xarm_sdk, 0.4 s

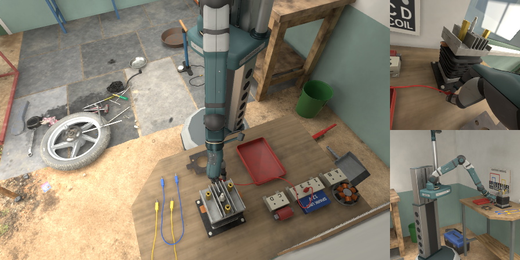R 496 450 856, -11 33 -94, 95 32 0, 0, tips 16 35 124, 16 56 125, 6 44 67. Base. Camera 760 624 1631, -38 -43 -82, -71 71 -5
arm.set_servo_cartesian([496.0, 450.2, 855.9, -179.9, -20.2, 108.5])
arm.set_gripper_position(0)
arm.move_thumb(16.4, 35.5, 124.3)
arm.move_index(16.1, 55.6, 125.0)
arm.move_middle(6.3, 43.8, 67.0)
base.move(0.0, 0.0, 0.0)

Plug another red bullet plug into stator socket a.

arm.set_servo_cartesian([413.2, 460.8, 887.8, -180.1, -20.1, 115.1])
arm.move_thumb(17.3, 49.2, 119.5)
arm.move_index(19.0, 42.3, 120.4)
arm.move_middle(6.3, 44.8, 63.0)
